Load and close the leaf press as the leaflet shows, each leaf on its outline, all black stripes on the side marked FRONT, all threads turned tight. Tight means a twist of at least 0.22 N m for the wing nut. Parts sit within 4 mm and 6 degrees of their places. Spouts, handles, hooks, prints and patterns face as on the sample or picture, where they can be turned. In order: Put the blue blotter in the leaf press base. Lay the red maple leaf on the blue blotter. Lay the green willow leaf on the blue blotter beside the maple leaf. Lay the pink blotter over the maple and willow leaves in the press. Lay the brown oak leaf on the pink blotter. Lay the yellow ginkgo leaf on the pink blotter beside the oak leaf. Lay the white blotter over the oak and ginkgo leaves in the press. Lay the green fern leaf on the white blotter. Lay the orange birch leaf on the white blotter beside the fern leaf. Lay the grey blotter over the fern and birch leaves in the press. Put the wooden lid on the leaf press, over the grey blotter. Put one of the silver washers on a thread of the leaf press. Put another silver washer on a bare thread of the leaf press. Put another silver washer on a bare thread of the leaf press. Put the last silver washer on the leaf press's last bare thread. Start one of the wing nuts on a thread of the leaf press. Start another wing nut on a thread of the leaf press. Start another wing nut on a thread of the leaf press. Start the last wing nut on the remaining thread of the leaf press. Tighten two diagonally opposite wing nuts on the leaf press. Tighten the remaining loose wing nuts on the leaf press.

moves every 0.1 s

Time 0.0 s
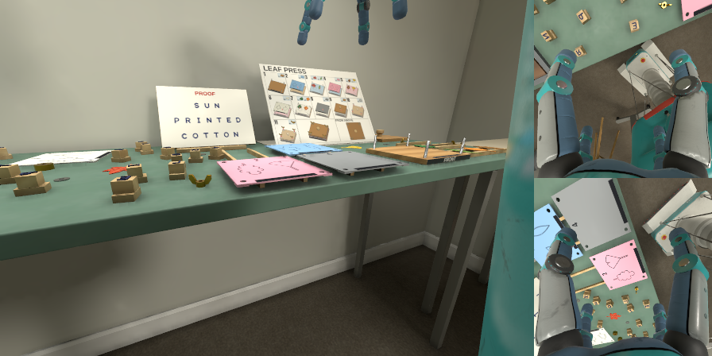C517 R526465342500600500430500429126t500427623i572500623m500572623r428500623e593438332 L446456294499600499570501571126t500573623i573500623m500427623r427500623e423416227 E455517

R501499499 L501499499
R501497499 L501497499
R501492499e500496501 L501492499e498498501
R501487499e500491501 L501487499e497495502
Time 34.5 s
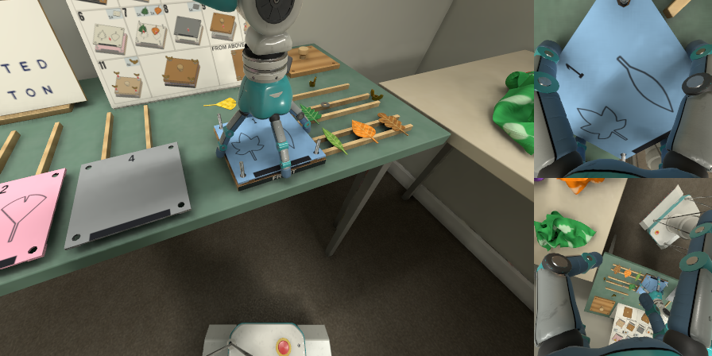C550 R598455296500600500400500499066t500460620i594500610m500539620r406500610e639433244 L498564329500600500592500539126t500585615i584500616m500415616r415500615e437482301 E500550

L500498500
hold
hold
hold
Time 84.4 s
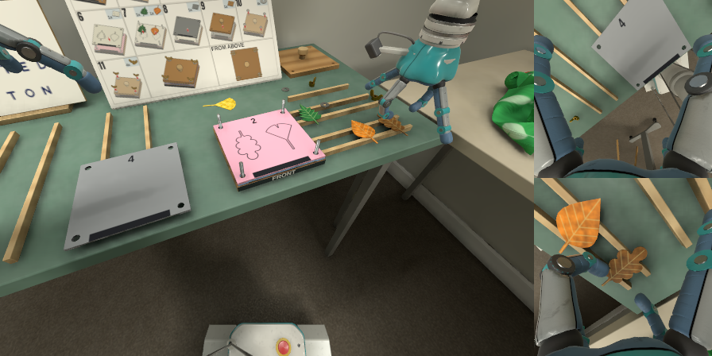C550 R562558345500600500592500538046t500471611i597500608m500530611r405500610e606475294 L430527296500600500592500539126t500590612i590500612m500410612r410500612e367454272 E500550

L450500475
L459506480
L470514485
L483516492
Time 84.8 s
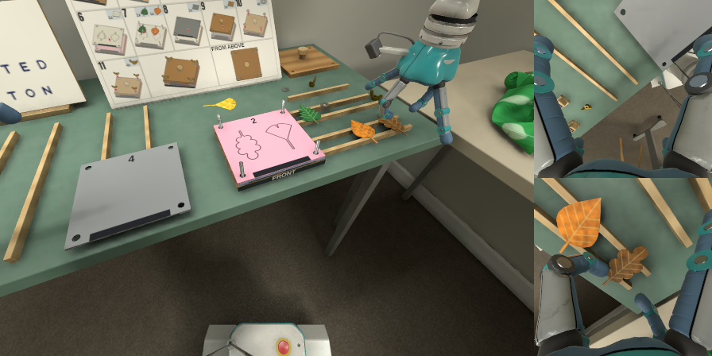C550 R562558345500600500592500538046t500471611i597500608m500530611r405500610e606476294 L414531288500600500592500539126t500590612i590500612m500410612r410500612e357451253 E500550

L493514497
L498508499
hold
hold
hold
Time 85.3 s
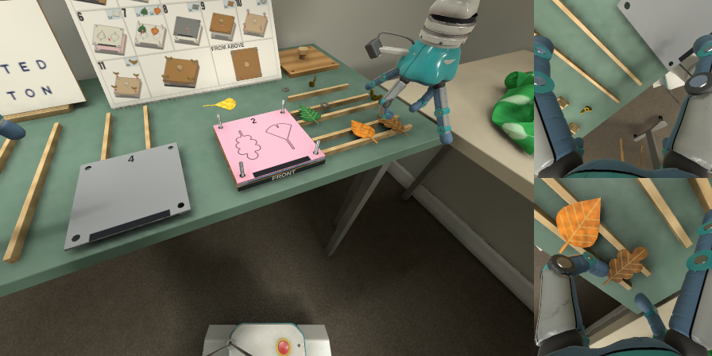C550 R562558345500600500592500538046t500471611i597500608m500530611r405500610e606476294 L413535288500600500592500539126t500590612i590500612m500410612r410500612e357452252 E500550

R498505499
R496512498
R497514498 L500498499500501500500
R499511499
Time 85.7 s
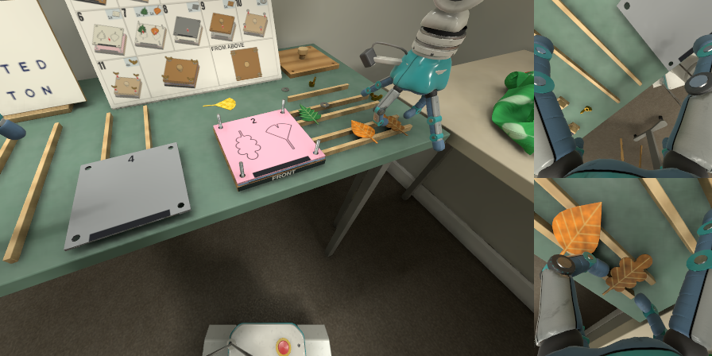C550 R561561344500600500592500538046t500471611i597500608m500530611r405500610e604478294 L413534288500600500592500539126t500590612i590500612m500410612r410500612e357452252 E500550

R500505499
L500499500
hold
Rt500502500m500496500
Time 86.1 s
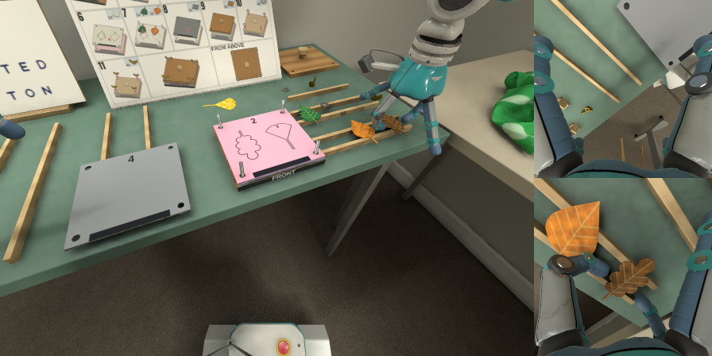C550 R561564344500600500592500538046t500471611i597500608m500530611r405500610e604479294 L413534288500600500592500538126t500590612i590500612m500410612r410500612e357452252 E500550

Rt500503500m500495500
Rm500495500
Rt500506500m500495500
Rt500506500m500495500
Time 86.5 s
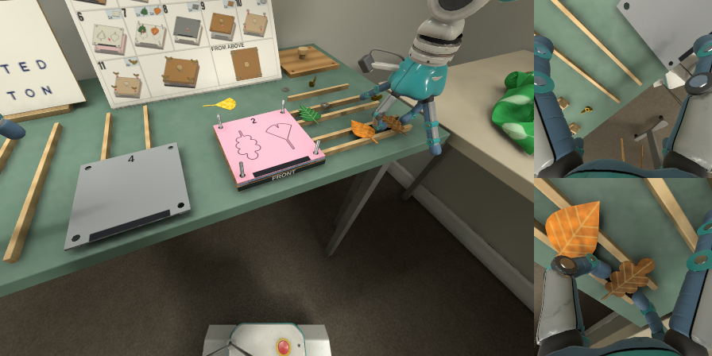C550 R561564344500600500592500538038t500474611i597500608m500525611r405500610e604479294 L413534288500600500592500538126t500590612i590500612m500410612r410500612e357452252 E500550

Rm500495500
Rt500503500m500495500
Rt500500499i499500501m500497499r500500499
Ri496500503m500497498r501500501
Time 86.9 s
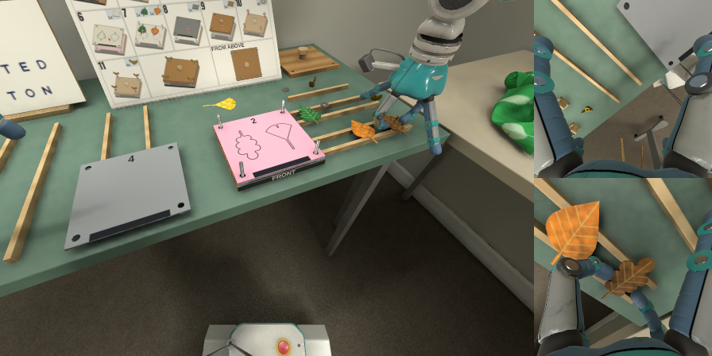C550 R561563345500600500592500538032t500477612i596500608m500522612r405500610e604479294 L413534288500600500592500538126t500590612i590500612m500410612r410500612e357452252 E500550

Ri495500504r502500502
Rt500502498i495500504m500496498
Rt500503499i496500503m500497499r501500501
hold
Ri497500502
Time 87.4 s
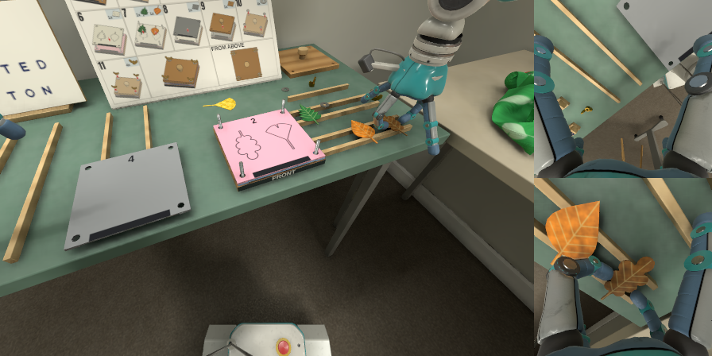C550 R561564344500600500592500538032t500476611i591500613m500522611r407500612e604479294 L413534288500600500592500538126t500590612i590500612m500410612r410500612e357452252 E500550

R500494499500501500500
R500489499
R500482500
R500476500
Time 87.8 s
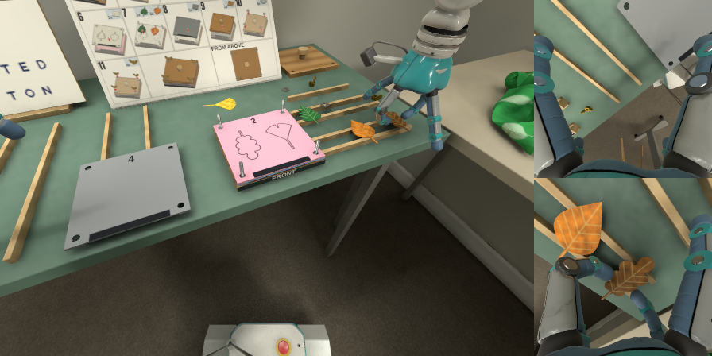C550 R561560344500600500593500537032t500477611i589500614m500522612r408500612e605477294 L413534288500600500592500538126t500590612i590500612m500410612r410500612e357452252 E500550

R500470500
R500467500
R500468499
R499473499
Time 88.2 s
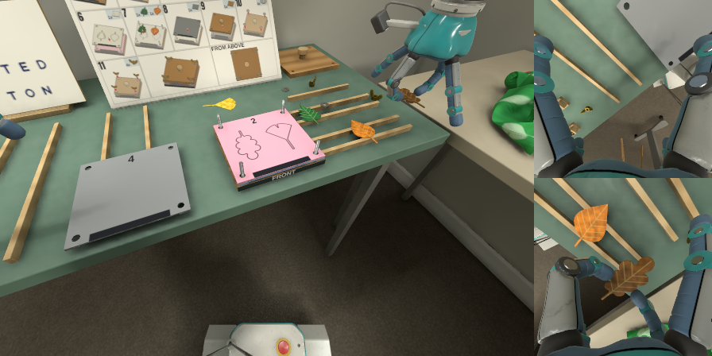C550 R561547344500600500593500538032t500477611i589500614m500522612r408500612e608470294 L413534288500600500592500538126t500590612i590500612m500410612r410500612e357452252 E500550

R500479499
R500485499
hold
R500497500
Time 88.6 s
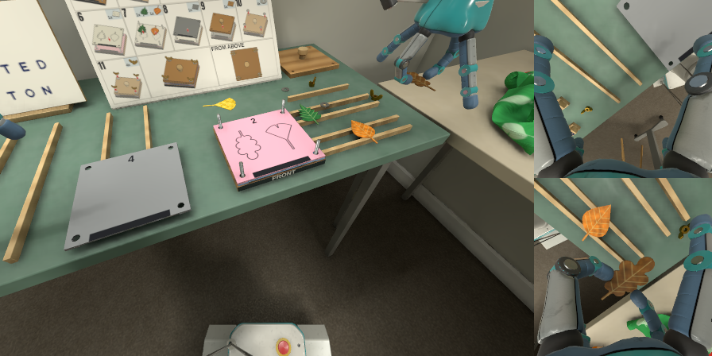C550 R561541344500600500593500538032t500477611i589500614m500522612r408500612e609466293 L413534288500600500592500538126t500590612i590500612m500410612r410500612e357452252 E500550

hold
hold
hold
B499500505
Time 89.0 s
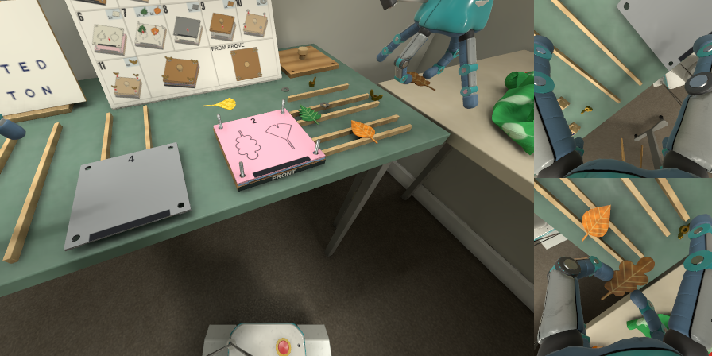C550 R561541345500600500593500538032t500477611i589500614m500522612r408500612e609466293 L413534288500600500592500538126t500590612i590500612m500410612r410500612e357452252 E500550

B498500514
B497500526
R499498498 L500499497 B496501536
B495502544
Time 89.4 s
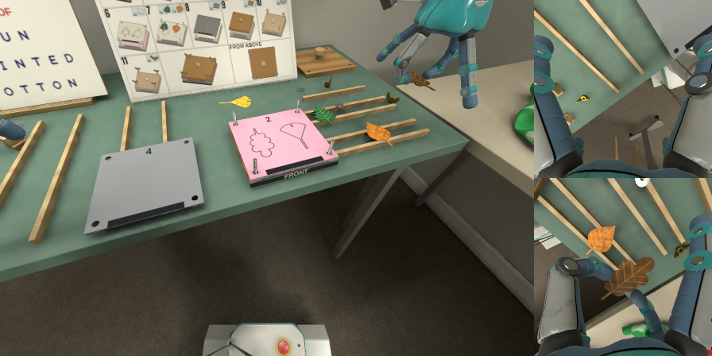C550 R560541345500600500593500538032t500477611i589500614m500522612r408500612e610466292 L414534288500600500592500538126t500590612i590500612m500410612r410500612e357452255 E500550

L499499499 B494503553
R499499501 L499499500500499500500 B493504562
B493506570
B492508577
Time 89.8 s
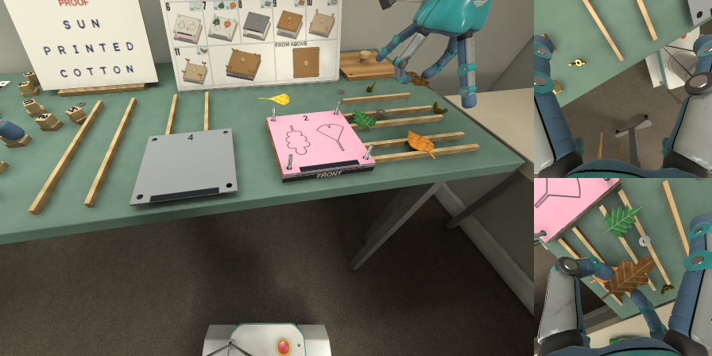C550 R560541345500600500593500538032t500477611i589500614m500522612r408500612e608467294 L413534288500600500592500539126t500590612i590500612m500410612r410500612e357452252 E500550

B491509583
R499499500 B490511587
R499499500500499500500 L499499499 B490514590
B489517592
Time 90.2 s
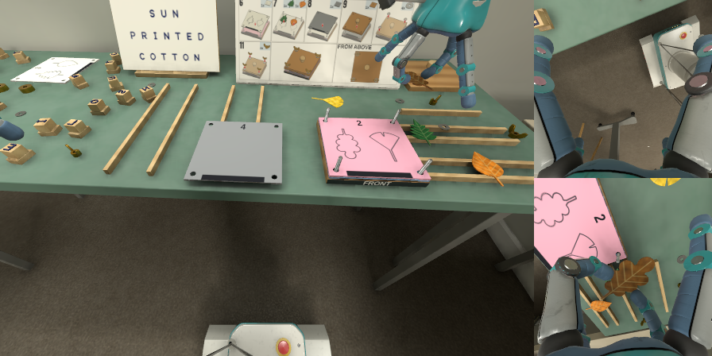C550 R560541345500600500593500538032t500477611i589500614m500522612r408500612e608467294 L413534287500600500592500539126t500590612i590500612m500410612r410500612e357452252 E500550

B490519592
B490521592
B491523589
B492526586
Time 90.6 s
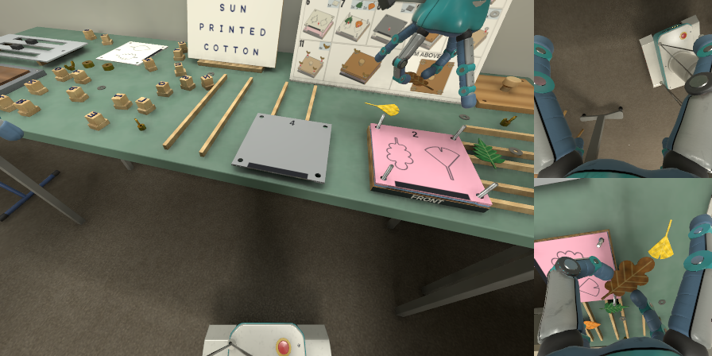C550 R560541345500600500592500538032t500477611i589500614m500522612r408500612e608467294 L413535287500600500592500539126t500590612i590500612m500410612r410500612e357452252 E500550

B494527584
B497530574
B499531566
B501533550
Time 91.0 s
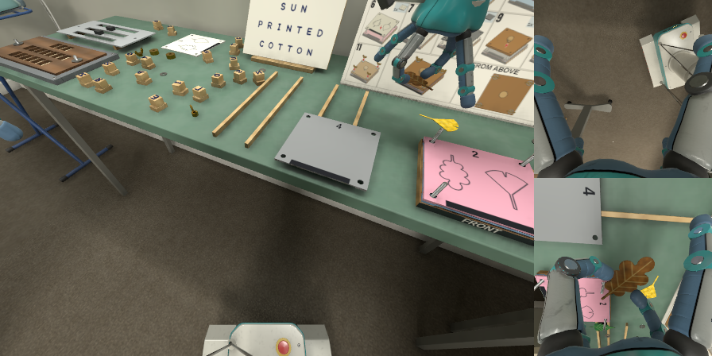C550 R560541345500600500592500538032t500477611i589500614m500522612r408500612e609467293 L413535287500600500592500539126t500590612i590500612m500410612r410500612e357452254 E500550

R502499500 L501499501 B502535530
R502499499 B502536517
hold
R501498498501501500500 L500498500
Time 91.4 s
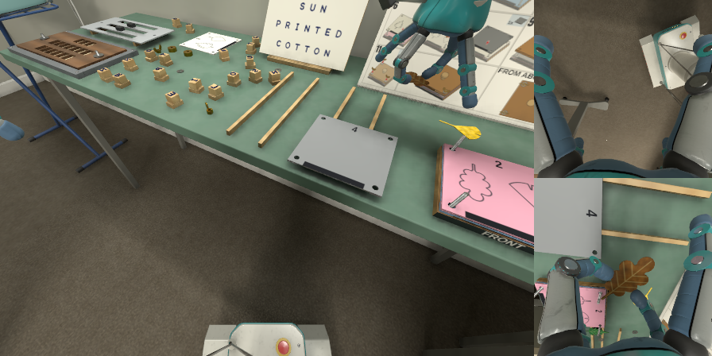C550 R560541345500600500592500538032t500477611i589500614m500522612r408500612e608466293 L413535287500600500592500539126t500590612i590500612m500410612r410500612e357452252 E500550

hold
hold
L500499499500501500500
hold
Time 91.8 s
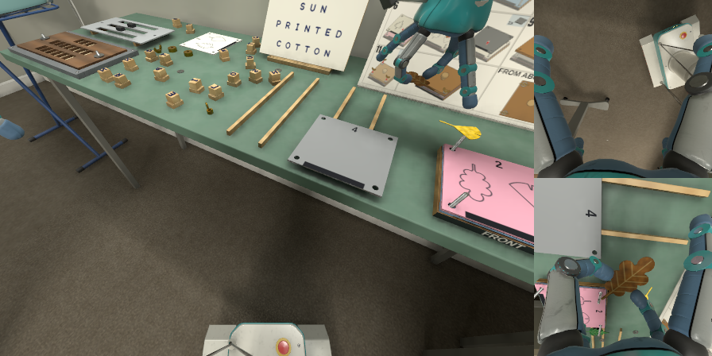C550 R560541344500600500593500537032t500477611i589500614m500522612r408500612e609466293 L413534288500600500592500538126t500590612i590500612m500410612r410500612e357452252 E500550

hold
B500500500 E497500
E479500
E449500
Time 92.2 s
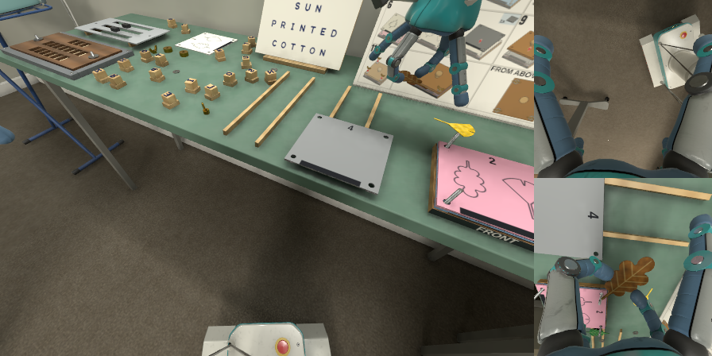C550 R555540347500600500591500542032t500477611i589500614m500522612r408500612e606466299 L411534284500600500591500542126t500590612i590500612m500410612r410500612e356452245 E497550

R502498499 L501498500 E419500
L501499502 E402500
E406500
L500499497 E431500
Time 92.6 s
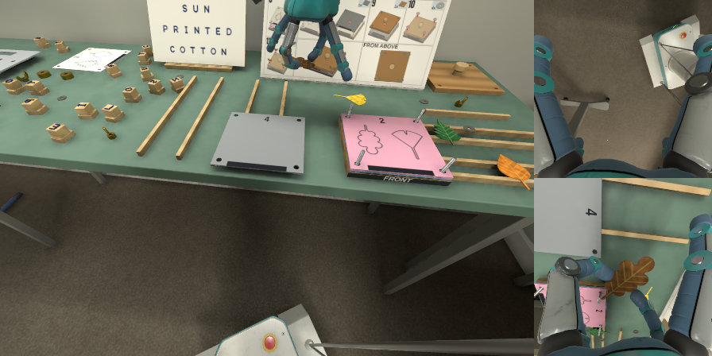C550 R509540360500600500568500573032t500477611i589500614m500522612r408500612e574466334 L399534247500600500568500573126t500590612i590500612m500410612r410500612e362452191 E475550

R499498499
hold
hold
hold
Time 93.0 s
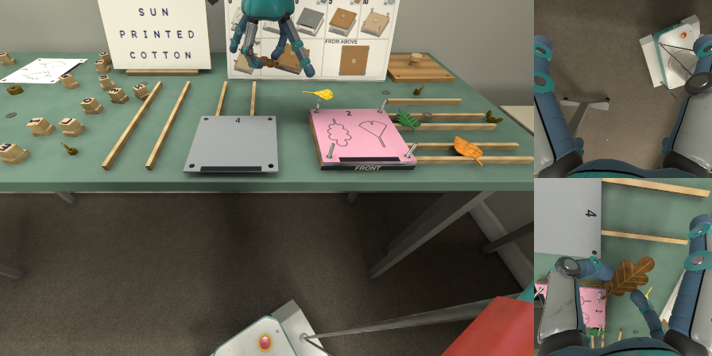C550 R497541360500600500562500579032t500477611i589500614m500522612r408500612e564466340 L398535238500600500561500579126t500590612i590500612m500410612r410500612e367452178 E470550

hold
hold
R501499499500501500500 Lt500498501i499500501m500501501r501500501
R503499498500506500500 Li498500502m500502502r502500502
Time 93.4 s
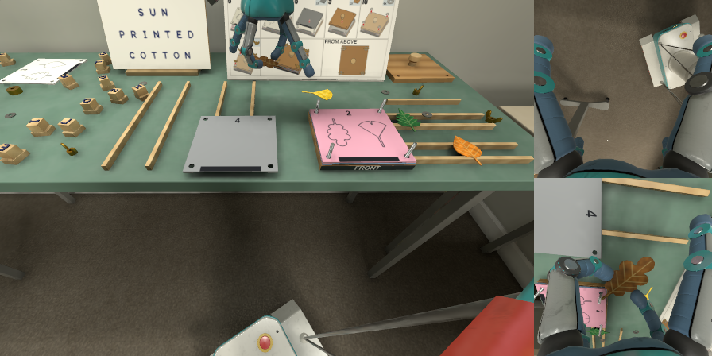C550 R497541360500600500563500578032t500477611i589500614m500522612r408500612e564466340 L398535238500600500561500579126t500589612i589500612m500411612r411500612e367452178 E470550

R505499496500514500500t500502499m500496497 Lt500497502i496500503m500504503r504500503
R507499495500523500500 Lt500500501i499500501m500501501r501500501
R509500493500531500500 Lt500498502i496500503m500504503r504500503
R511500491500539500500 Lt500498502i498500501m500501501r501500501
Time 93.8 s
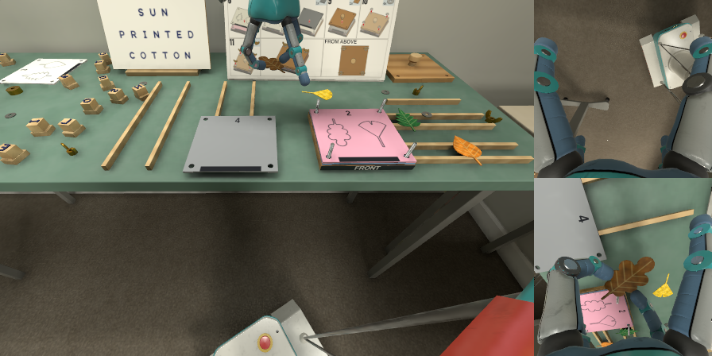C550 R500541358500600500584500555032t500477611i589500614m500522611r408500612e567466340 L398535238500600500561500579126t500588614i587500614m500413614r413500614e367452178 E470550

R513500489500545500500 Lt500496502i494500503m500506503r506500503
R514500488500548500500 Lt500499501i499500500m500501500r501500500
R515499489501550500500 Li501500500
R515499489501550500500 Lm500498499r498500499
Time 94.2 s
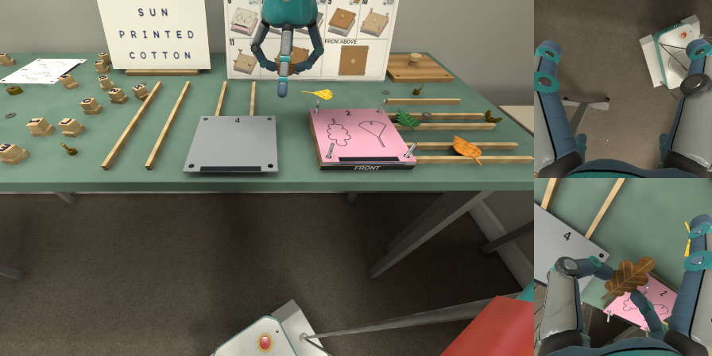C550 R506541354501600501598500479032t500477611i589500614m500522611r408500612e574466340 L398535238500600500561500579126t500586615i585500616m500416616r416500616e367452178 E470550

R514500489500550500500e513496498
R514500489500551500500
R514500489500550500500
R515500488500550500500
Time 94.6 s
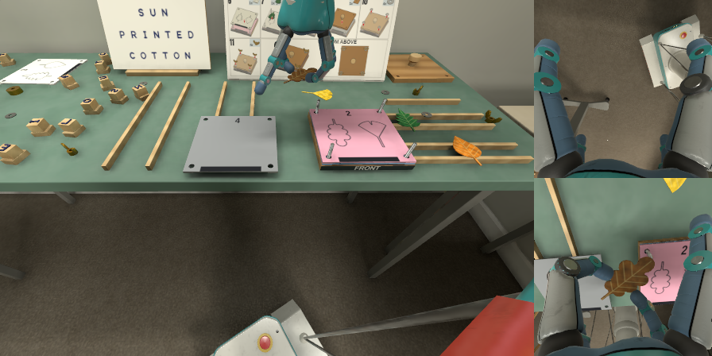C550 R512542350501600500565499424032t500477611i589500614m500522611r408500612e580465339 L398535238500600500561500579126t500586615i586500615m500415615r415500615e367452178 E470550

R515500489500551500500
R515500488500550500500
R514499489501550500500
R514500489500550500500e513497496
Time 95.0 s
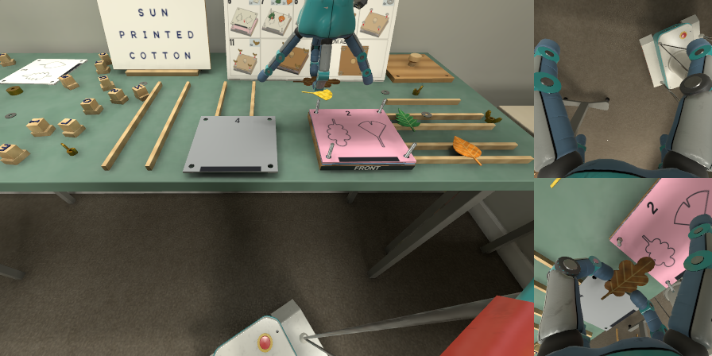C550 R518542345500600500496500400032t500477611i589500614m500522611r408500612e587465337 L398535238500600500561500579126t500586615i586500615m500415615r415500615e367452178 E470550

R514500489500551500500
R515500489500550500500
R515500489500550500500
R514502489500550500500m500497499
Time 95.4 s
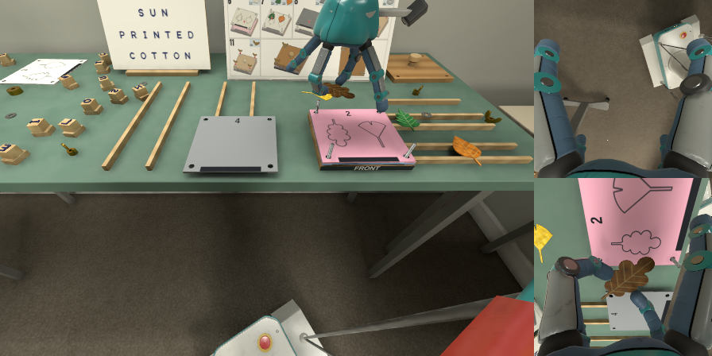C550 R525543340500600500423500437032t500477611i589500614m500522611r408500612e593465335 L398535238500600500561500579126t500586615i586500615m500415615r415500615e367452178 E470550

R513503489500548500500
R509503492500533500500
R505503496500518500500
R503504498500510500500
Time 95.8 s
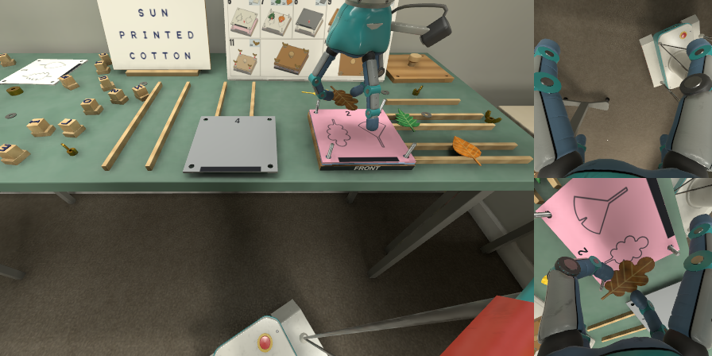C550 R528545338500600500404500473032t500477611i589500614m500522611r408500612e597466333 L398535238500600500561500579126t500586615i586500615m500415615r415500615e367452178 E470550

R502504497500508500500
R501504497500507500500e508526494
R500503497500507500500e511548488
R502504498501508500500e513563480
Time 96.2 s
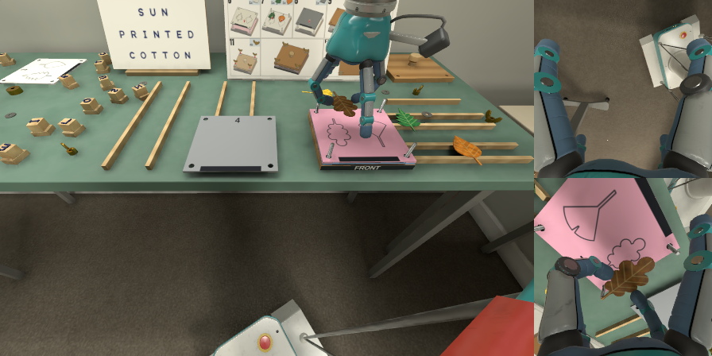C550 R529547336500600499401500485032t500477611i589500614m500522611r408500612e600476330 L398535238500600500561500579126t500586615i586500615m500415615r415500615e367452178 E470550

R503503499501509500500e508561477
R505504498500509499500e503552477
R504510499500507499500e501537482
R502518499501505500500
